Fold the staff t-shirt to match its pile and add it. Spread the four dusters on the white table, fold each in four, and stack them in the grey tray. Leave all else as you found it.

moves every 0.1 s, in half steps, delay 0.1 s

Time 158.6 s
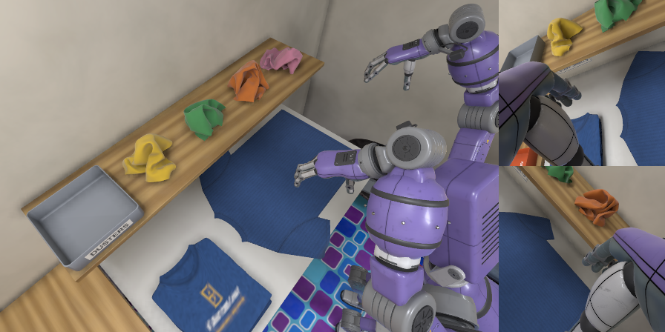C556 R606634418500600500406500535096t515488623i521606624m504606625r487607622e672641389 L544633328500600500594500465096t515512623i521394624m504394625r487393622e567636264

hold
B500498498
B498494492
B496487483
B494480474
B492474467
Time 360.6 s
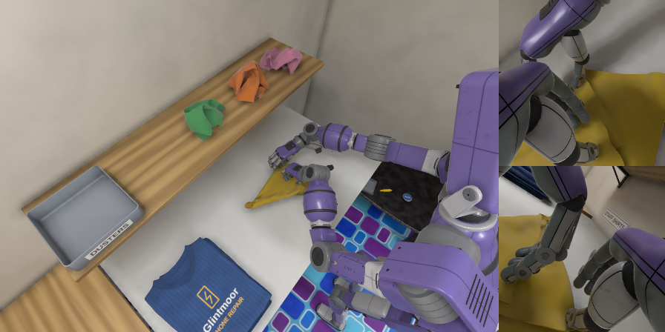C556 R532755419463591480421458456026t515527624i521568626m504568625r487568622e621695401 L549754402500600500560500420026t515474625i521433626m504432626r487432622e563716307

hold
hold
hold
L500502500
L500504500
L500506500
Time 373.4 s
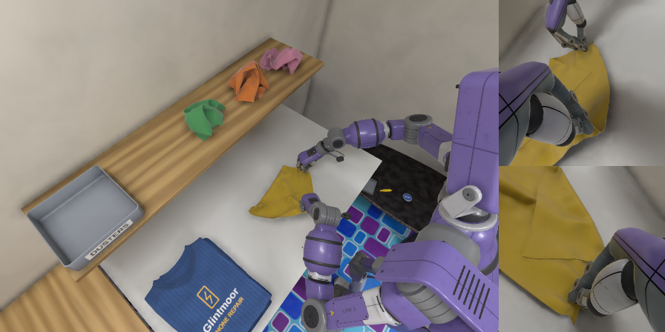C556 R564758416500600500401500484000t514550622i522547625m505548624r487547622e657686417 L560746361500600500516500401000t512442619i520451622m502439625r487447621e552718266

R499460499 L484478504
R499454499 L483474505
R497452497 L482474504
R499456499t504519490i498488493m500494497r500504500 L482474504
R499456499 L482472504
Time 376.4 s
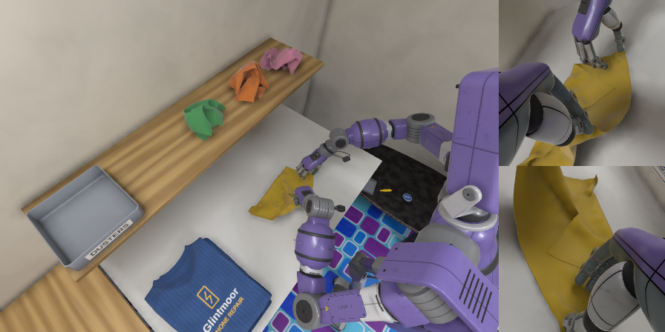C556 R567756409500600500407500463036t515521625i521572625m504573626r487573622e659686417 L553736362500600500516500401000t512442619i520451622m502439625r487447621e546714270

hold
hold
R500502500
R500504500
R500508500
R500508500
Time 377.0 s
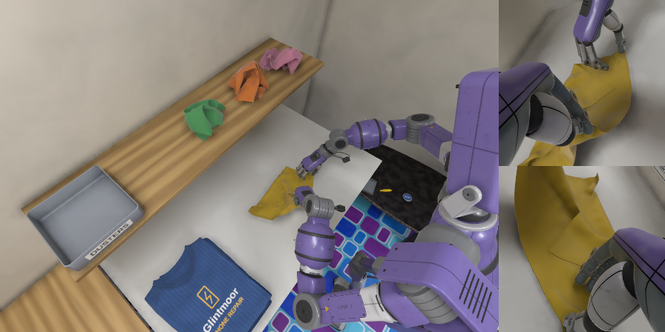C556 R567757409500600500407500463036t515521625i521572625m504573626r487573622e659686417 L553736362500600500516500401000t512442619i520451622m502439625r487447621e546714270

R500508500
R500508500
R500510500
L500500500
R501508501
Rm501500500
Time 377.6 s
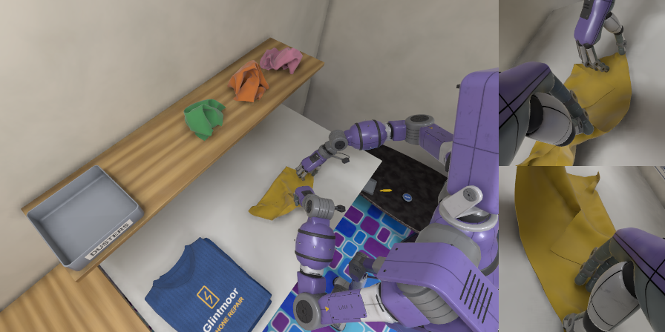C556 R567758409500600500407500463037t515520625i521572625m504572625r487573622e659687416 L553736362500600500516500401000t512442619i520451622m502439625r487447621e546714270

Rt500501499
R503506500t500502499
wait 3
Rt500502500i500498500m500498500r500497500
R500506500t500504500i500496500m500495500r500495500
R499508499r500494500
R496508498i500496500m499495500r500494500
Rt500503500i500496500m499495500r500494500
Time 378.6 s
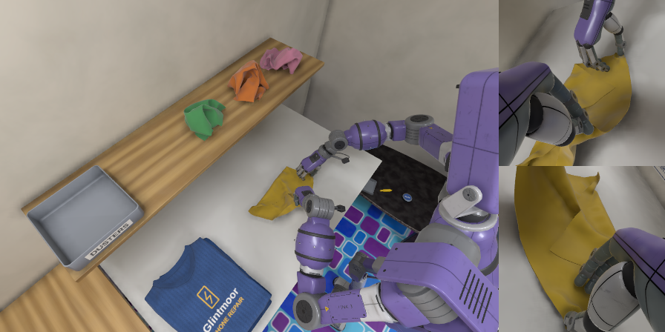C556 R567758408500600500407500463030t515524624i521569625m505568625r487568622e658687416 L553735362500600500516500401000t512442619i520451622m502439625r487447621e546714270

R499508499i500496500r500494500
R499508499t500503500i500496500m500495500r500494500
R496508498t500503500i500496500m500495500r500494500
R496508498t500504500i500496500m500495500r500494500
R497506497i500496500m500495500r500494500
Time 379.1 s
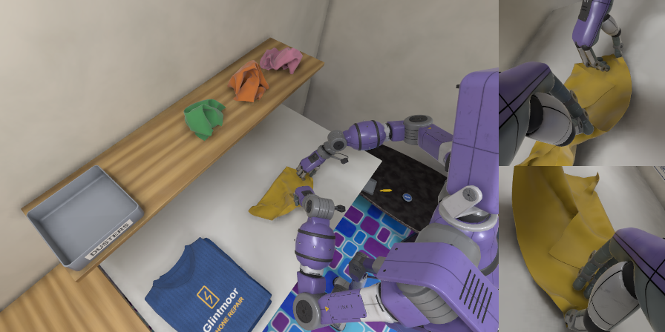C556 R566758408500600500407500463022t515526624i521564625m504561625r487559622e657687416 L553735362500600500516500401000t512442619i520451622m502439625r487447621e546714270

R497508497t500504500i500496500m500495500r500494500
R497508497t500505500i500496500m500495500r500494500
R497508497t500505500i500496500m500495500r500494500
R497508497t500505500i500496500m500495500
Rt500505500i500496500m500495500
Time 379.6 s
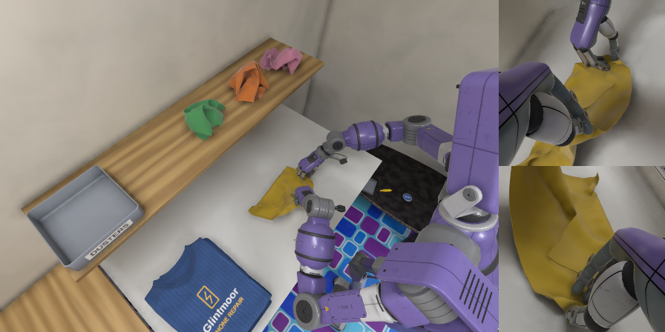C556 R564758408500600500407500463010t515530624i521557625m504554625r487550622e656687416 L553735362500600500516500401000t512442619i520451622m502439625r487447621e546714270

R500508500t501506500i500496500m500495500
R500508500t501506500i500496500m500496500
Rt501506500i500496500
Ri500495500
R501508499t500502499i500495499
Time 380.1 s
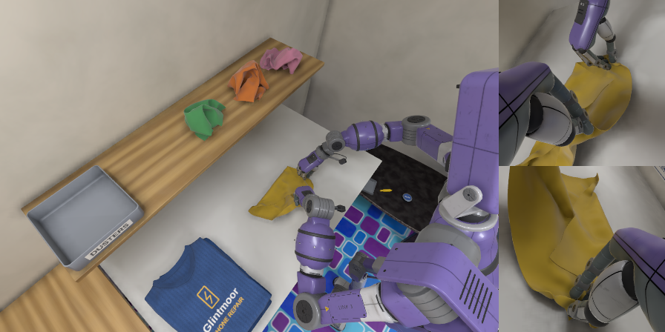C556 R564758407500600500407500463001t515534625i521552626m503548626r487547622e656687416 L553735362500600500516500401000t512442619i520451622m502439625r487447621e546714270

Rt501513496i499494498m501496498
Rt503530488i498486493m501491495
R503506500t506544477i498479488m502487492
Rt507546474i497477487m503486492
Rt507546474i497477487
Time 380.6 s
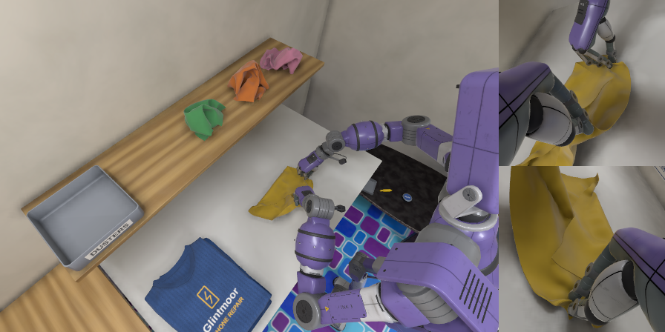C556 R564758407500600500407500463000t515536625i521548625m502547626r487547622e656687416 L553735362500600500516500401000t512442619i520451622m502439625r487447621e546714270

Rt506543474
hold
Rt506543474i497473486
R500500500
R500494500i497473485
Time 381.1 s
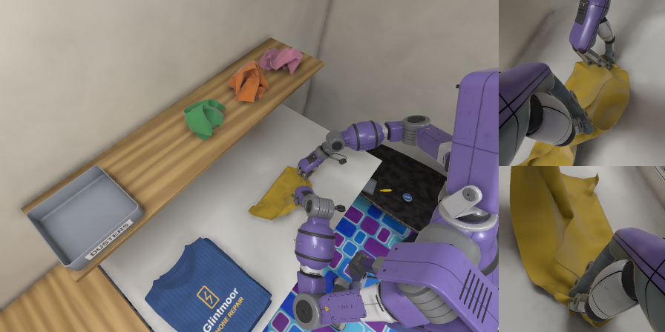C556 R564758407500600500407500463000t516540624i521550626m503547625r487547622e656687416 L553735362500600500516500401000t512442619i520451622m502439625r487447621e546714270

R499488499i497473485
R500474497
R500462497
R499454499
R497454497
